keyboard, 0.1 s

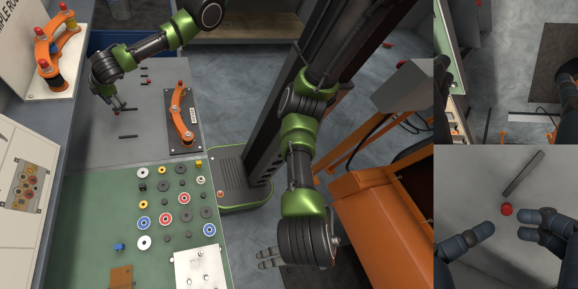R -335 659 558, 1 100 0, 85 -1 -53, 24, tips 0 -21 129, 12 20 131, -12 20 131. L 257 572 32, -1 100 -9, 99 2 13, 126, tips 0 75 145, 12 -74 147, -12 -74 147. Base. Camera 702, 10 84 53, 99 -12 0

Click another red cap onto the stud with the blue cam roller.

-
